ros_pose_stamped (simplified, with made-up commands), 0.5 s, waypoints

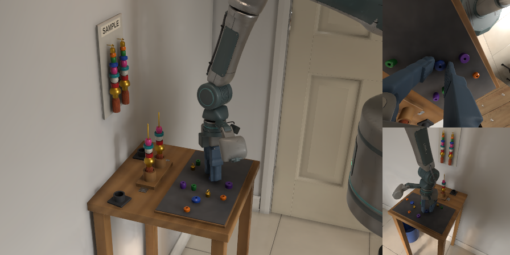R 531 107 833, -10 10 -99, -75 65 13, 27. Base. Camera -44 1178 1609, 47 -76 -45, -85 -53 1
pose: {position: {x: 0.5306, y: 0.1068, z: 0.8328}, orientation: {x: 0.415, y: -0.907, z: -0.063, w: 0.023}}
gripper: {position: 0.0271}
base: {forward: 0.0000, left: 0.0000, turn_left: 0.000}

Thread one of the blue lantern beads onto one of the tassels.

pose: {position: {x: 0.5304, y: 0.1071, z: 0.8209}, orientation: {x: 0.415, y: -0.907, z: -0.063, w: 0.023}}
gripper: {position: 0.0181}
base: {forward: -0.0001, left: 0.0000, turn_left: 0.000}
